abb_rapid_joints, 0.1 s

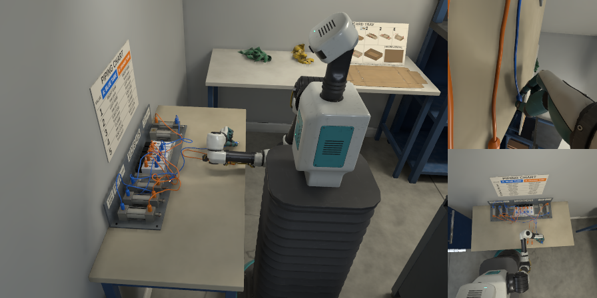R joints 2 7 91 -54 -107 31, 274 -419 872, -70 -38 -60, 48 -88 0, 2, tips 15 33 124, 16 57 126, 7 44 65, -10 41 57, -21 40 52. Torso joints 399. Base. Camera 283 906 1864, 2 -79 -61, -100 -4 2
MoveAbsJ [2.2,7.0,91.0,-54.0,-107.4,31.0], vmax, fine, tool0;
g_MoveTo 2.3;
Set_thumb [15.0,33.3,124.0];
Set_index [16.2,56.8,125.5];
Set_middle [6.6,44.4,65.0];
Set_ring [-9.6,41.0,57.4];
Set_little [-21.3,40.1,52.3];
Set_torso [399.2];
Set_base [0.0,0.0,0.0];

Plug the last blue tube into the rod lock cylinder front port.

MoveAbsJ [2.3,7.5,92.2,-53.9,-107.6,29.8], vmax, fine, tool0;
g_MoveTo 0.0;
Set_thumb [17.0,44.3,121.0];
Set_index [18.2,45.9,121.6];
Set_middle [6.6,45.4,63.0];
Set_ring [-10.6,42.0,56.4];
Set_little [-21.3,41.1,51.4];
Set_base [0.1,-0.1,0.0];
